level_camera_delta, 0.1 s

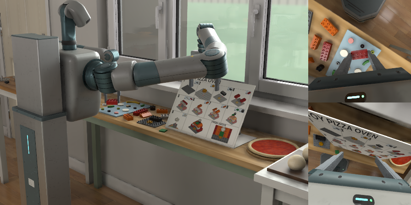R 235 450 1931, 0 100 0, 81 0 -59, 128. L -240 623 2313, 0 100 0, -100 0 9, 63. Base. Camera 692, 0 26 96, 100 0 0

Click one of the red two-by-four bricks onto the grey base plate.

R500500500 L559497453499468500488 B500500500
